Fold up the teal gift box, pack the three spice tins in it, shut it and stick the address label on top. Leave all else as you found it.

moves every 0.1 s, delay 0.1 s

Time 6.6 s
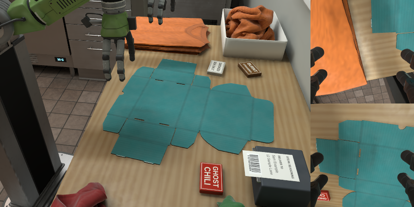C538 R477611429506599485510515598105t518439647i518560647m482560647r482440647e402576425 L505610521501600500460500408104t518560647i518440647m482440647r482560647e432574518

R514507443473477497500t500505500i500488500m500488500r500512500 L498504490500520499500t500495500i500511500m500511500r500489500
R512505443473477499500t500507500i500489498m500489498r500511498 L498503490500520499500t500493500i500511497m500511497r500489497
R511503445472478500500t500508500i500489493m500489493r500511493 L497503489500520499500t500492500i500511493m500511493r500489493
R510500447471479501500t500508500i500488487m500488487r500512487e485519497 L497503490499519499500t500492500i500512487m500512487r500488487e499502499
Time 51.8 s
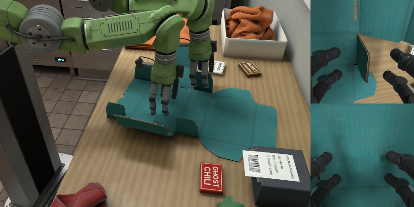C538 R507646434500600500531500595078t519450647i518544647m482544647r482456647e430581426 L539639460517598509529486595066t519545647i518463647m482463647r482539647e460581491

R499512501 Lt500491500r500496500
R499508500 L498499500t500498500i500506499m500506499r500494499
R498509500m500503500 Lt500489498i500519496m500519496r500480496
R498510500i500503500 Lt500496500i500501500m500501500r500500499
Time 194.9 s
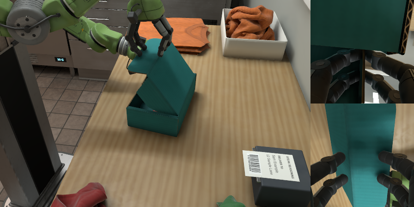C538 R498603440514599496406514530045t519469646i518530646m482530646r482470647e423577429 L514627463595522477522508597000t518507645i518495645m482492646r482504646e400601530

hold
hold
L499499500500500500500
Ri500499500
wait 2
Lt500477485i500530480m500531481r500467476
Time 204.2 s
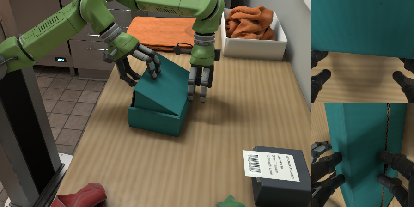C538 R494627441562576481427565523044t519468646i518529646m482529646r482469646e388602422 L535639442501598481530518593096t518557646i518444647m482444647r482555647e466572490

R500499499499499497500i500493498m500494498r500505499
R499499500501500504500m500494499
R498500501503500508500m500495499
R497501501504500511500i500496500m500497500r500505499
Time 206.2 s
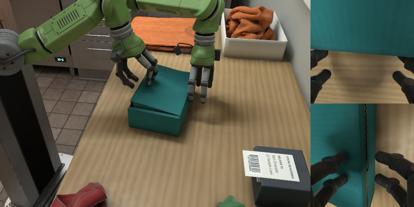C538 R489630442530595491409531527040t519471646i518526646m482526646r482470646e401597426 L536639442501598481530518594096t518556647i518444647m482444647r482555647e466572490

R485501505m500503501r500499500
R490506504t500499501i500502501m500502501
R495510501
R498510500m500501500
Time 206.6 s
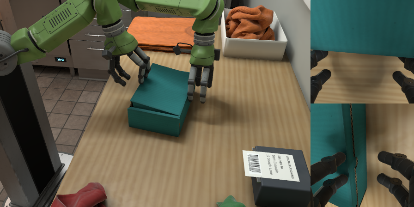C538 R483630444530595491409532527044t519470646i518530646m482530646r482469646e396597425 L535639442501598481530518594096t518556647i518444647m482444647r482555647e466572490

R499512500
R499512500
R500510500
R499509500
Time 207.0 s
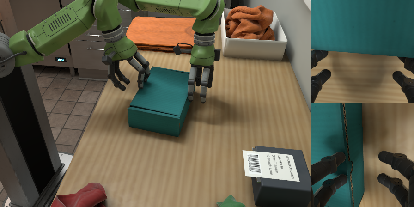C538 R483634444530595491409532527045t519469647i518531647m482531647r482469646e395599424 L535639442501598481530518594096t518556647i518444647m482444647r482555647e466572490

R499509500r500500501
R499508500
R499508500
hold
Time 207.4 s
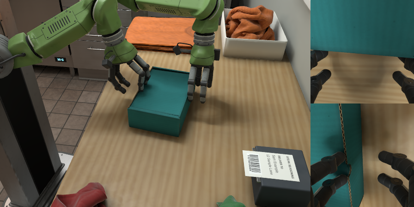C538 R483636444532594491410533528046t519469647i518531647m482531646r482469646e394599424 L535639442501598481530518594096t518556647i518444647m482444647r482555647e466572490

Rr500500502
hold
hold
R500487499500501502500t500497499i500503500m500503500r500496502 L505481502501500499500t500494500i500505500m500504500r500494500
R502469496502504501500t500496499 L509462503t500489500i500510500m500510500r500489500
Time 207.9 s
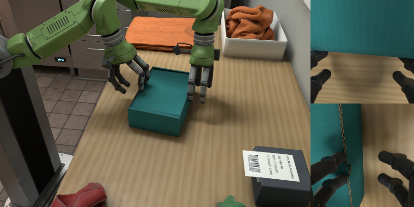C538 R483636444532594491410534528046t519469647i518531647m482531646r482469646e394599424 L535639442501598481530518594096t518556647i518444647m482444647r482555647e467572490

R511459485507515495500i500503500e512493502 L509453506501506498500t500489500i500511500m500511500r500488500
R516465473511527490500t500499500r500499499e507496499 L503460510503514497500t500493500i500511500m500511500r500488500
R520473467514534487500r500500499e505498497 L497475512504521496500t500496500i500512500m500511500r500488500
R521478465515535486500e504499497 L493488513504525495500t500496500i500512500m500511500r500488500
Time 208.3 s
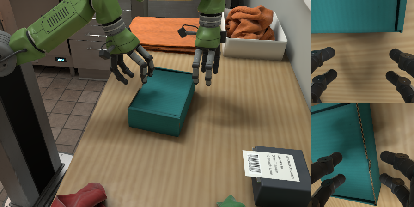C538 R487623438536593493419535548052t519465646i518533647m482534646r482466647e397597424 L539624445502599483539515591073t518544647i518455647m482455647r482543647e468566490

R522482464515535486500e504500496 L491498514504526496500t500494500i500512500m500512500r500488500
R523484465516535486500e506501496 L492498514504526496500t500491500i500512500m500512500r500488500e498503502
R524487466518534486500e504500498 L492498514504526496500t500488500i500512500m500513500r500488500e492507504
R523490466520533486500e505502495 L492498514504526495500t500488500i500513500m500513500r500488500e495505503
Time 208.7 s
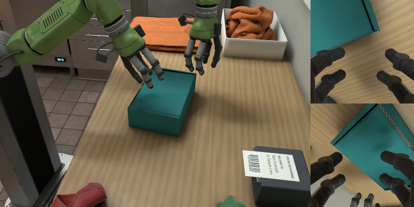C538 R497615423549587492460531586052t519465646i518534647m482534646r482466647e398597423 L536621450503599487569507572052t518537647i518470647m482469647r482529647e465568492

R522492465521531486500 L491498514504525495500t500488500i500513500m500513500r500488500
R522493465522531485500 L491498514505525495500t500487500i500512500m500512500r500493500
R522495465523530484500 L491498514504526495500t500487500i500506500m500507500r500494500
R522497465524529485500 L491498513504526495500t500495498i500508497m500508497r500492497
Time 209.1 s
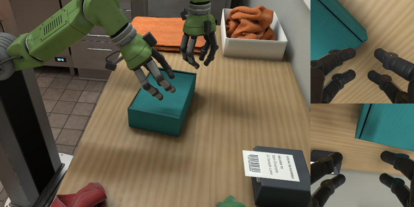C538 R508612409561578492507505600052t519466646i518534647m482534646r482466647e401598421 L533620456506599492590498543021t518522647i518485647m482484647r482515647e460571494

R523500465525528485500 L491498514504526495500t500486494i500522489m500522489r500477490
R523502466526527485500 L491498514505526495500t500496500i500501500m500501500r500499500
R523506466528526485500e503501496 L492498514505526495500t500494499i500506498m500508497r500494498e490514506
R523508466529525485500 L492499514504525496500t500493498i500508497m500512495r500489496
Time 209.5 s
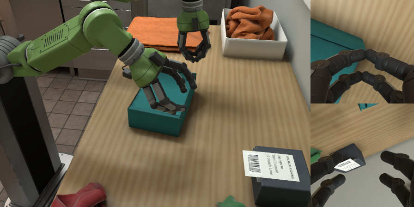C538 R518611395573568491542466584052t519466646i518534647m482534646r482466647e403598418 L530619461511599494599489507000t518510644i518497643m482494644r482506644e455576497

R523510466530524485500 L492499512503522496500t500502501i500496502m500498501r500502501
R523512466530523485500 L494498510503517497500i500492503m500494502r500505502
R522520466531522484500 L496499506502510498500
R522527467530520485500
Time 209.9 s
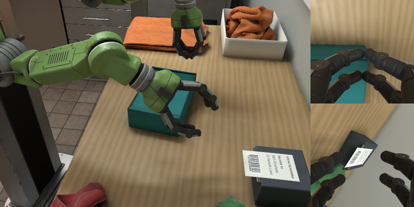C538 R528615380582556491554428543052t519466646i518534647m482534646r482466647e407598414 L527619466515599495596484475001t518511646i518493645m482492646r482508646e451581500

R519530472527516487500
R515526478522512490500
R507517488513507494500
R502506497
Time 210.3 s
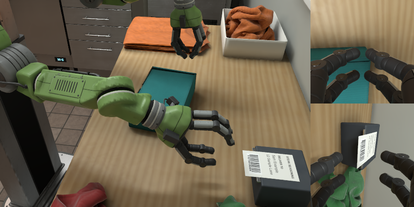C538 R537625368589545490545411500052t519466646i518534647m482534646r482466647e412599409 L527619467516599496595484472006t518512646i518489646m482489646r482511646e450581500

hold
hold
hold
hold
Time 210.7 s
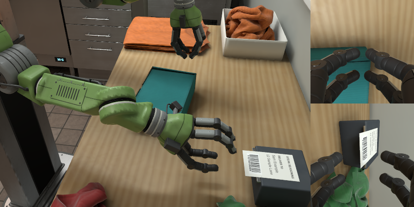C538 R538627367589543490543410495052t519466646i518534647m482534646r482466647e413599409 L527619467516599496595484472006t518512646i518489646m482489646r482511646e450581500

R500500502
hold
R499499502
hold
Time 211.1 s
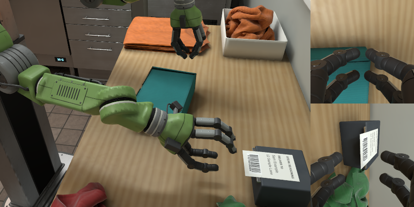C538 R538627367589544490543410495052t519466646i518534647m482534646r482466647e413599409 L527619467515599496595484472006t518512646i518489646m482489646r482511646e450581500

hold
hold
R511505500t500505501i500494500m500495500r500506500
R522510498t500510501i500488500m500489500r500511500
R526512497t500512500i500488500m500488500r500512500
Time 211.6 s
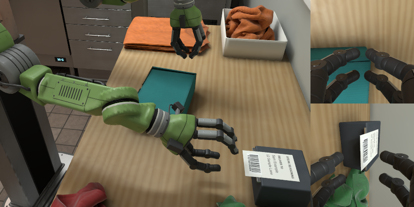C538 R541628367589543490543410495047t519468647i518531647m482532647r482468647e414599408 L527619467516599496595484472006t518512646i518489646m482489646r482511646e450581500

R523511497t500503499i500495499m500496499r500505499
R519509498t500512496i500483494m500483495r500517495
R515506499t500504500i500497500m500497500r500503500
R508503500t500508498i500488497m500489497r500511497
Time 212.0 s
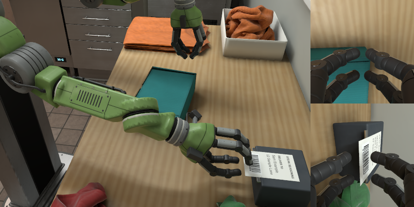C538 R550633366589544490543410495019t519481645i518516644m482517644r482483644e423596405 L527619467515599496595484472006t518512646i518489646m482489646r482511646e450581500

Rt500497502i500505502m500504502r500496502
Rt500498502i500505502m500504502
hold
Rt500499500
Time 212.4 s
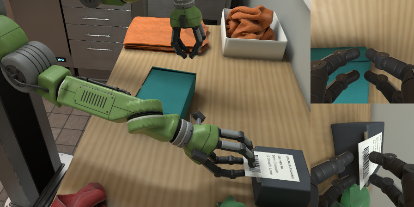C538 R552634366589544490543410495022t519480647i518518646m482519646r482482646e426595404 L527619467516599496595484472006t518512646i518489646m482489646r482511646e450581500

hold
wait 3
Rt500504500i500495500m500495500r500504500
hold
Rt500504500i500494500m500495500r500504500
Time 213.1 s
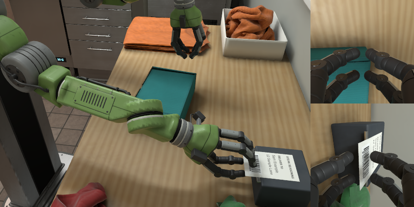C538 R552634366589544490543410495020t519482646i518518647m482518647r482482646e426595404 L527619467516599496595484472006t518512646i518489646m482489646r482511646e450581500

Rt500504500i500494500m500495500r500504500
Rt500504500i500494500m500495500r500504500
R498498500t500504500i500494500m500495500r500504500
Rt500504500i500494500m500495500r500504500
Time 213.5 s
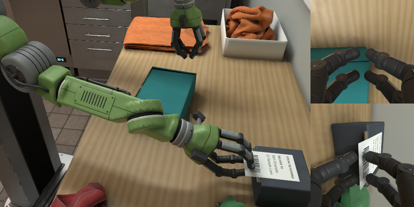C538 R552634366589544490543410495008t519487646i518511647m482512647r482487646e426595404 L527619467515599496595484472006t518512646i518489646m482489646r482511646e450581500

Rt500504500i500494500m500495500r500504500
Rt500504500m500495500r500504500
Rt500505500i500499499m500496500r500505500
Rt500505500i500499499m500499500r500505500
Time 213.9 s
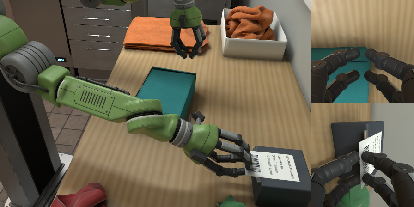C538 R551633366589544490543410495000t519491647i518507648m482507647r482491647e426595404 L527619467516599496595484472006t518512646i518489646m482489646r482511646e450581500

Rt500505498i500490496m500492496r500507497
Rt500513493i500474487m500476487r500520489
R501500501t500522486i500463475m500465476r500531479
Rt500525484i500461472m500463473r500535475
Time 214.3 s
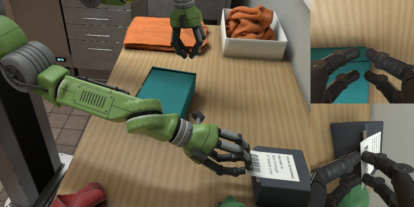C538 R552633366590543490543410495000t519493646i518506647m482506647r482493646e426595404 L527619467516599496595484472006t518512646i518489646m482489646r482511646e450581500

Rt500524485m500464475r500534476
Ri500463474
Ri500464475m500466476
Rr500533477
hold
R499500501
R500496501500500502500
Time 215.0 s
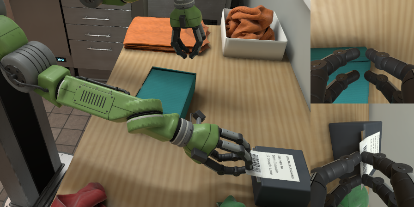C538 R552633366590543490542410495000t519494646i518504646m482504646r482494645e426595404 L527619467516599496595484472006t518512646i518489646m482489646r482511646e450581500

R502490501500500504500
R504485501501500506500
R506479501501500507500
R507475500501500508500
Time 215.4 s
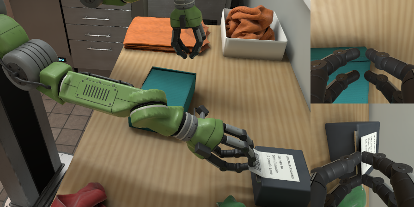C538 R553629366587548490548412494000t519494645i518504646m482504646r482494645e427593404 L527619467515599496595484472006t518512646i518489646m482489646r482511646e450581500

R508472500501501507500
R508471499500501506500
R505471500500500504500
R501469500
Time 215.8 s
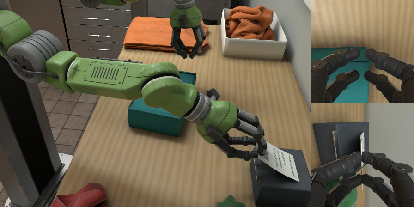C538 R556618365582556490556417494000t519495645i518504646m482504646r482494645e433587402 L527619467515599496595484472006t518512646i518489646m482489646r482511646e450581500

R489470503500500499500
R472472507500500497500
R463478518499501495500
R463487532499504495500
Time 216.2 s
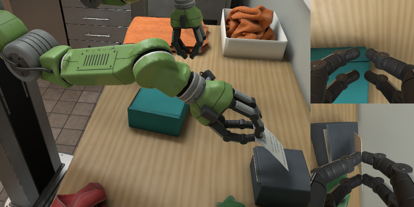C538 R550607367583555490554416493000t519495645i518504646m482504646r482494645e430586403 L527619467515599496595484472006t518512646i518489646m482489646r482511646e450581500

R468495544499505496500
R472499549499506496500
R474501551499506496500i500463474r500532479
R475502551500506496500
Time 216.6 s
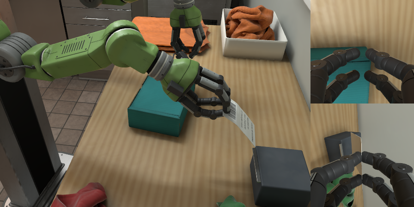C538 R537605384585549483549413491000t519495645i518504646m482504646r482494645e414594413 L527619467515599496595484472006t518512646i518489646m482489646r482511646e450581500

R474502550500506497500
R473502550499507497500
R473502550499506497500
R473502550499506497500
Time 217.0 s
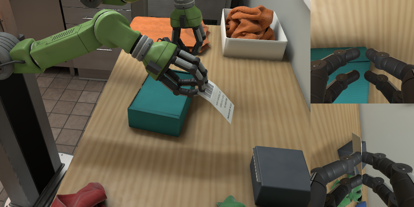C538 R526605404585546474544411487000t519495645i518504646m482504646r482494645e400597421 L527619467515599496595484472006t518512646i518489646m482489646r482511646e450581500

R472503548500504497500
R471505546500502498500
R468507544500500499500
R466508542500497499500
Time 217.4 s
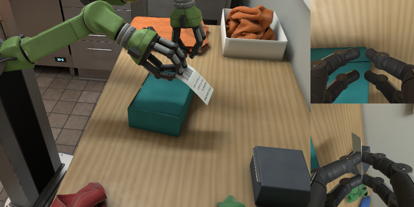C538 R515607423585542470540409486000t519495645i518504646m482504646r482494645e390599422 L527619467515599496595484472006t518512646i518489646m482489646r482511646e450581500

R466509537500496499500
R471509531500496500500
R480507522500497501500
R490504510500498501500
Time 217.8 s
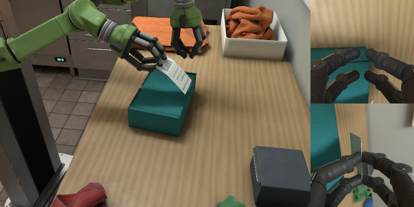C538 R502610437587541474540409488000t519495645i518504646m482504646r482494645e381599419 L527619467516599496595484472006t518512646i518489646m482489646r482511646e450581500

hold
R500500500
hold
R499504501 L498499494
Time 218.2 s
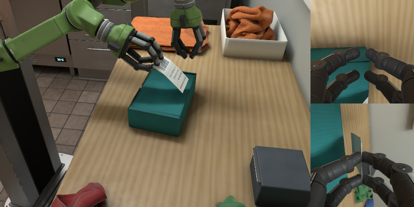C538 R501611439587542475540409488000t519495645i518504646m482504646r482494645e380599418 L527619467515599496595484472006t518512646i518489646m482489646r482511646e450581500

R498512501 L496500484
R497518501 L495501474500500501500
R497519500501500501500 L495502470
R495519501501500502500 L495503469
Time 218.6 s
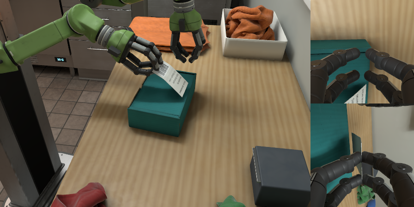C538 R501616439587542475541409488000t519495645i518504646m482504646r482494645e380600417 L526620460515599496595485472006t518512646i518489646m482489646r482511646e451580498

R492517502501500504500 L494505470
R491515503501500505500 L492506471
R491513503502500506500 L491507472
R492511503502500506500 L490509473
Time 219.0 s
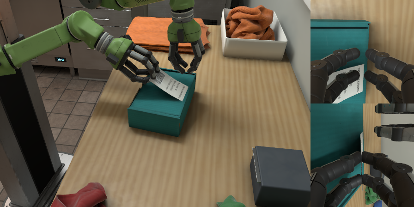C538 R498623439584548475546412487000t519495645i518504646m482504646r482494645e379600416 L524622447514599496595485472006t518512646i518489646m482489646r482511646e452579492

R493510502502500507500 L489509473
R495509502502500507500 L490510475
R497507501502500506500 L492512480
R498504501501500504500 L495512487
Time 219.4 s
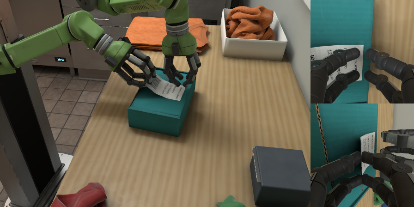C538 R496628440580556477554417484000t519494645i518504646m482504646r482494645e379600417 L520626436514599496595485472006t518512646i518489646m482489646r482511646e452579487

L496511494
R498500501500500501500 L498511499
R499500501 L499510501
L499507501
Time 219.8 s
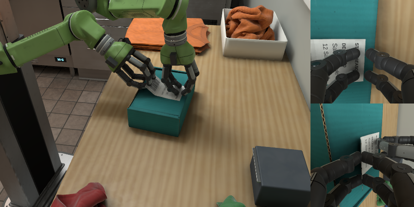C538 R495629440578558477556419484000t519495645i518504646m482504646r482494645e379599417 L519631434514599496595485472006t518512646i518489646m482489646r482511646e452580485

L499505502
Ri500463473r500531480
L500504501
Li500498502m500498502
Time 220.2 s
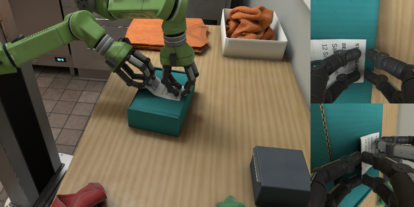C538 R495629440578558477556419484000t519495645i518504646m482504646r482494645e380599417 L519632434515599495595485472005t518512646i518490645m482490646r482511646e452581485

Rt500512494i500479489m500481490r500517492 Li500497502m500497502
Rt501500500i500499500m500499500r500501500
Rt500499500i500501500m500501500r500499500 Li500497502
Rt500499500i500501500m500501500r500499500 Lm500497502
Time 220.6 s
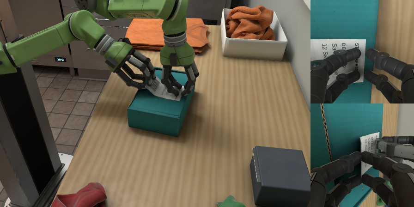C538 R495629440578558477556419484000t519493646i518505647m482505646r482493646e380599417 L519632434515599495595485472005t518512646i518490646m482490646r482511646e452580485

Rt500498499i500502499m500502499r500498499 Li500496502
Rt500497499i500502499m500502499r500498499 Lm500496502
Rt500490500i500511499m500510500r500490500 Li500496502
Rt500486501i500512500m500511501r500486501
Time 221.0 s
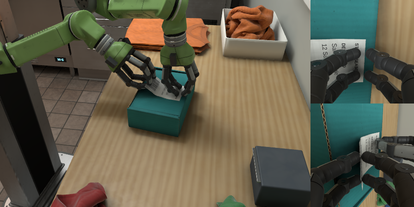C538 R495629440578558477556419484002t519490645i518508646m482508646r482491645e380599417 L519631434515599495595485472006t518512646i518490646m482490646r482511646e452580485

Rt499487501r500485501 Lm500496502
Rt499491501m500505501r500488502 Li500496502
Rr500489502 Li500495502m500496502
R498501500t500503499i500494498m500493498r500500501 Lm500495502
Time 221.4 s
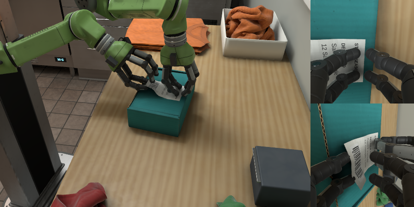C538 R496628440578558477556419484027t518476646i518519646m482518647r482481645e380599417 L519631433515599495595485472006t518512646i518489646m482489646r482511646e452580485

R498500500t501513496i500484494m500483493r500512496
Rt501520493i500475489m500474488r500523491
R499498501r500520491
Rt500506499i500492498m500491497r500511496 Li500496502
